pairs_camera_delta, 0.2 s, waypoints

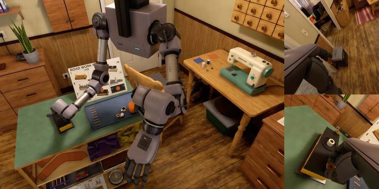R -534 166 1313, 4 76 64, -44 -56 70, 18, tips 15 30 124, 22 64 125, 5 63 125, -12 43 55, -28 40 51. L -8 229 626, 5 76 65, 57 -56 61, 96, tips 15 12 123, 26 -105 124, 5 -106 125, -16 -106 122, -40 -102 103. Base. Camera 1050, -5 -76 -65

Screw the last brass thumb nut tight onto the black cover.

R: position x=+0 y=-1 z=+0 rotation rx=+0.4 ry=+0.2 rz=-0.1 grip=-15 thumb thumb_x=+4 thumb_y=+26 thumb_z=-10 index index_x=-1 index_y=-13 index_z=-4 middle middle_x=+0 middle_y=-10 middle_z=-4 ring ring_x=+0 ring_y=+0 ring_z=+0 little little_x=+0 little_y=+0 little_z=+0 | L: position x=+0 y=+0 z=+0 rotation rx=+0.0 ry=+0.0 rz=+0.0 | base forward=+0 left=+0 turn_left=+0.0
